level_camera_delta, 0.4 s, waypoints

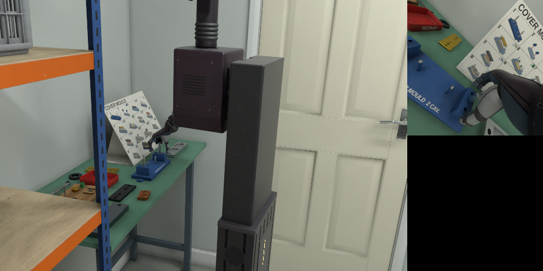R -183 596 1678, -1 100 1, -96 -1 28, 65, tips 12 0 105, 20 78 105, 5 78 105, -8 34 55, -18 33 50. Base. Camera 663, 1 30 96, 100 -4 0

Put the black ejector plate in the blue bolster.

R487469459500500500497t500501500i500497500m500498500r500500500l500500500 B500500500
